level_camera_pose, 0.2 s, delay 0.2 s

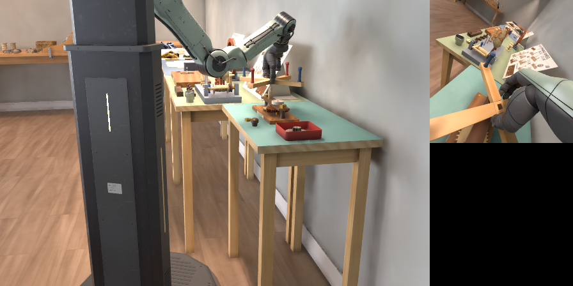R 235 269 1830, 0 100 0, -11 0 99, 48, tips 19 22 148, 30 89 149, 9 90 150, -13 52 67. Base. Camera 1216, 0 29 96, 100 1 0
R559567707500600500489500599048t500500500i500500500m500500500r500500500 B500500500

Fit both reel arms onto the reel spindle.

R559570709501599489490511599033t502531492i500485497m498484495
